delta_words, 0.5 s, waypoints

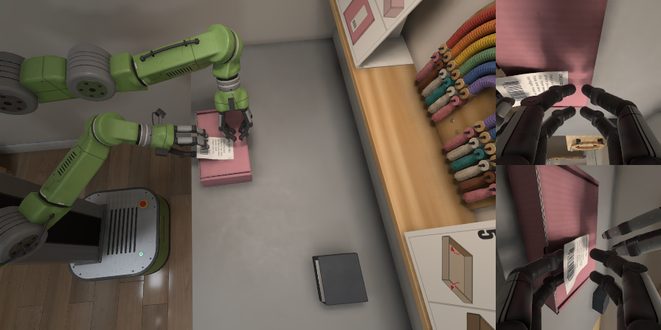R -160 685 323, 81 58 10, 58 -81 7, 31, tips 18 -23 147, 18 24 147, -18 24 147, -18 -24 147. L -49 671 352, 9 89 -45, 99 -3 13, 7, tips 18 11 147, 18 -12 147, -18 -11 146, -18 10 147. Base. Camera 799, -2 94 35, 100 2 0

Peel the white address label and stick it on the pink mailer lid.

R right 10 up 2 away 1 tipaway 0 open 1t500500500i500500500m500500500r500500500 L up 3 away 5 tipaway 0 close 1t500500500i500499500m500500500r500500500 B500500500
